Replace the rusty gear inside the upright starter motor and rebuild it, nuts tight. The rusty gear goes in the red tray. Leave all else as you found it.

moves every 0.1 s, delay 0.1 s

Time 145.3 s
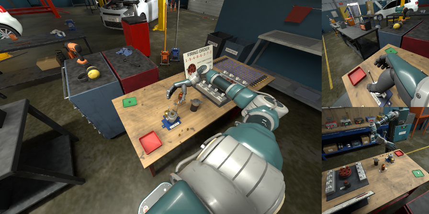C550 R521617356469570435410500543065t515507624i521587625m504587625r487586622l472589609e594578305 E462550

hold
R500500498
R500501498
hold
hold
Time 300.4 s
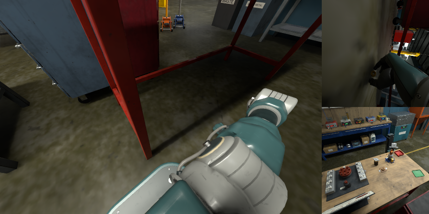C550 R610687345555564553431500572017t515524625i515569626m506543574r490540566l479539560e596571307 E462550

Rt500506500
Rt500505500i500494500
Rt500505500i501494500
Rt500505500i501494500
Rt500502499i500497499
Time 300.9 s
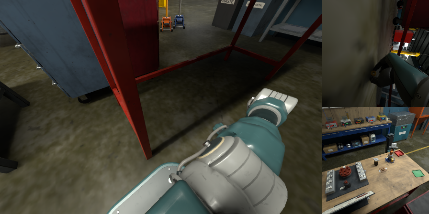C550 R610687345555564553431500572006t515531625i516562626m506543574r490540566l479539560e596571307 E462550

Rt500506498i500493498m500500499r500500499l500500499
Rt501510497i502489496m500500497r500500497l501500497
Rt501511496i502489496
Rt501512496i502488496m500500497r500500497
R500498500i501489497m500500497r500500497l501500497
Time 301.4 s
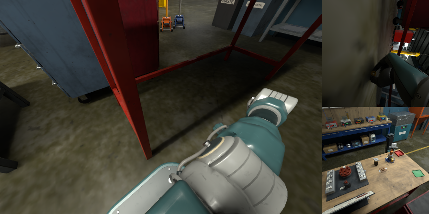C550 R610687345555564553431500572004t515532624i516560625m507543572r490540564l479539557e596571307 E462550

R500496500t501511497m500500497r500500497
R500493500t502511497m500500497r500500497
R499491500m500500497r500500497l500500498
R499489500
R500488500i502489496m500500497r500501497l500500498
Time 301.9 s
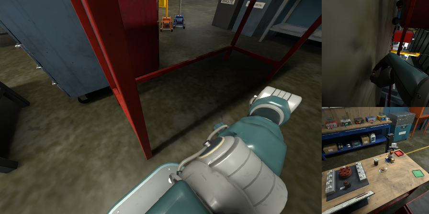C550 R610684345555564553431500572004t515533624i515560626m507544567r491540559l479539554e596569307 E462550

R500487500
R500488500m500500497l500501499
R500492500
Rm500501498r499501499l500501499
hold
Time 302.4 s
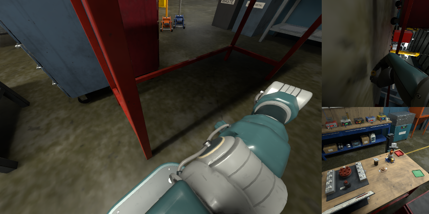C550 R610679345556564553431500572004t515532624i516560626m507544564r491541557l479540552e598563307 E462550

R500499500
Rr500502499l500501499
R500492500
R500479499
R500464497
R500452493
R501446488500501500500e507449485
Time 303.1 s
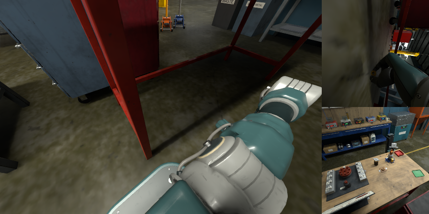C550 R610672344556564553431500572005t515532624i516560626m507545563r490543556l478541551e599556305 E462550

R502444481e505446481
R503446475
R505449469501500499500
R506453464501501499500
R506457460
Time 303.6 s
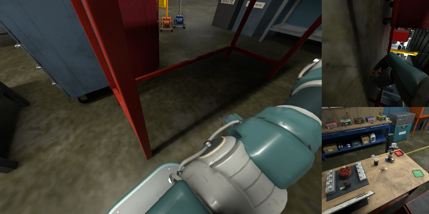C550 R612645335557564552432500573005t515532624i516560626m507545563r490543556l478541551e601529297 E462550

R506463460
R506472464
R504483474
R502492487
hold
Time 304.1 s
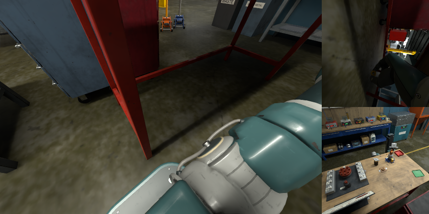C550 R615628317557563552433500574005t515532624i516560626m507545563r490543556l478541551e597515292 E462550

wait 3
R500500501
hold
R500500500
hold
hold
R500500500
hold
R500498500
R500495500e500496500
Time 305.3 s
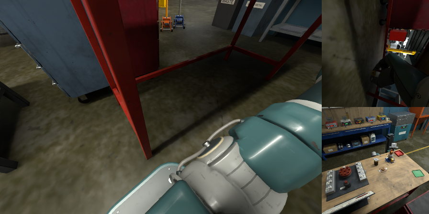C550 R615628316557564552433500574005t515532624i516560626m507545563r490543556l478541551e597515292 E462550

R500491500e500493500
R500487500e501489501
R499484500e501486501
R499481500e501483501
R499479500t503511497e501480500
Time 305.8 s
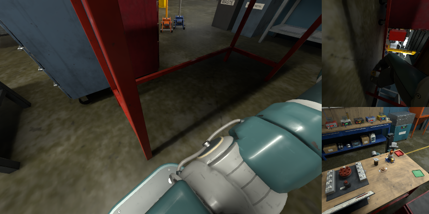C550 R615628316557563552433500574005t515532624i516560626m507545563r490543556l478541551e597515292 E462550

R500475500e500477500
R500472500e499474499
R500471500e498473499
R500473500e499475499
R500477500e500479501
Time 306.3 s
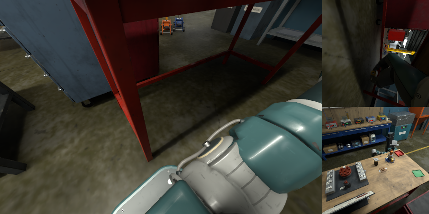C550 R615626316557563552433500574005t517532624i516560626m507545563r490543556l478541551e596513291 E462550

R500478500e501480501
R499478499e501480501
R499477499t500511497e501479500
R499478500e501480501
R500477500e501479501
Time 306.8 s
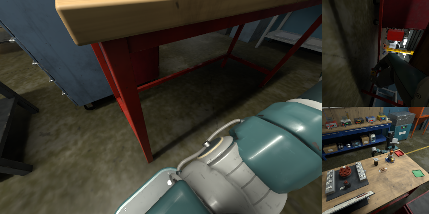C550 R615626316557564552433500574005t517532624i516560626m507545563r490543556l478541551e596513291 E462550

R500476500e501478501
R500475500e500477500
R499477500e500478500
R499478500e500480500
R500480500e501482501
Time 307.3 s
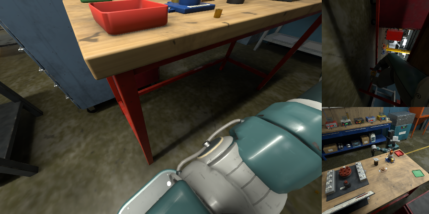C550 R615626316557564552433500574005t516532624i516560626m507545563r490543556l478541551e596513291 E462550

R500480500e501482501
R500479500e501481501
R499478500e501480501
R499476499e500478500
R499478499e501480501
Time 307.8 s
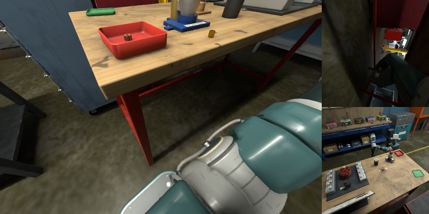C550 R615626316557564552433500574005t516532624i516560626m507545563r490543556l478541551e596513291 E462550

R500477500e501479501
R500476500e501478501
R499475500e500476500
R499476500e500478500
R499478500e501480501
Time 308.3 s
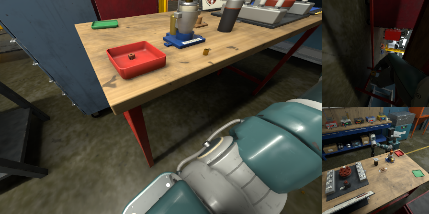C550 R615626316557564552433500574005t516532624i516560626m507545563r490543556l478541551e596513291 E462550

R500478500e501480501
R500477500e501479500
R499477500e500478500
R499477499e500479500
R499479499e501481501
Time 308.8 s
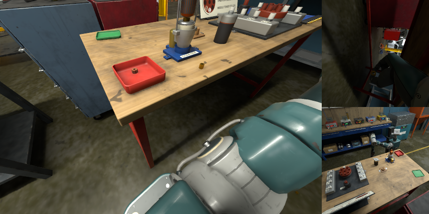C550 R615626316557564552433500574005t516532624i516560626m507545563r490543556l478541551e596512291 E462550

R500478500e501480501
R499477500e501479501
R499476500e500478501
R499477500e501479501
R500476500e500478500
